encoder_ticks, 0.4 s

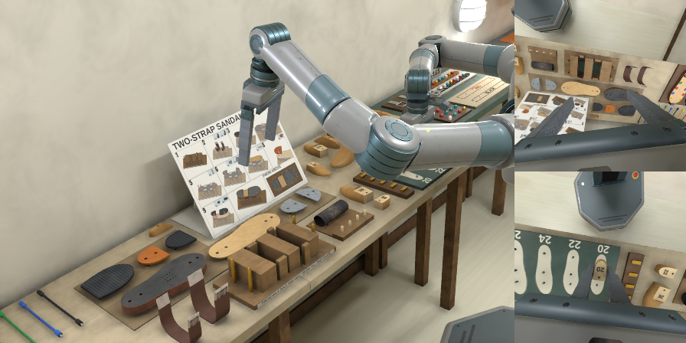R joints 83 37 -87 138 -95 93 -63, 405 -133 61, 0 0 -100, 28 96 0, 31. L joints 115 60 -84 82 -86 108 -157, 623 501 364, 20 0 -98, 0 100 0, 128. Torso joints 622. Base. Camera -22 1701 1001, 42 -78 -46, -89 -44 -8
2996,2468,1057,3613,972,3107,1328,31,3358,2729,1093,2977,1075,3280,260,128,622,0,0,2048

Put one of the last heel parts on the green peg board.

2962,2470,1019,3608,911,3087,1323,0,3357,2731,1093,2979,1074,3279,261,128,624,0,0,2048
